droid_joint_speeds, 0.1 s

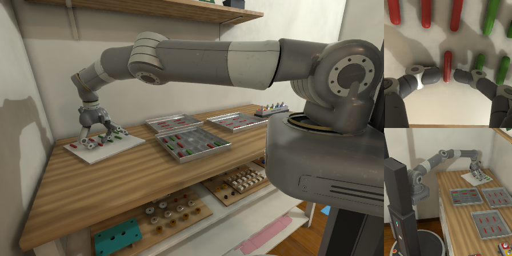R joints -13 80 -58 39 32 83 59, 855 -67 18, 13 -9 -99, -20 -98 6, 18, tips 0 -23 158, 30 124 157, 0 19 160, -30 125 157. Torso joints 762. Base. Camera 177 454 332, 37 -87 -32, -92 -38 -3

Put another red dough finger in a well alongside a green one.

[-0.01, 0.00, 0.01, 0.03, 0.01, -0.03, 0.00, 0.93, 0.000, 0.020, 0.001, 0.000, 0.000, 0.000, 0.000, -0.015, 0.000, 0.000, 0.000, 0.000, 0.000, 0.000, 0.000, 0.00]
